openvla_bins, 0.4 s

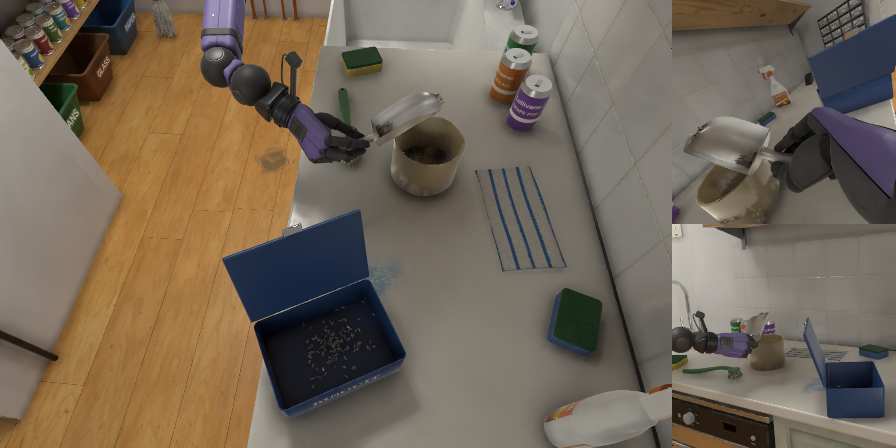R 46 -154 790, 92 13 37, 13 80 -59, 10, tips 15 33 122, 23 58 122, 6 58 122, -8 29 64, -17 31 57. Base. Camera 710, -3 -53 -85

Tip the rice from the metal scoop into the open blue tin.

115 126 106 120 97 147 0 128 128 128 128 128 128 128 128 128 128 128 128 128 128 128 128 128 128
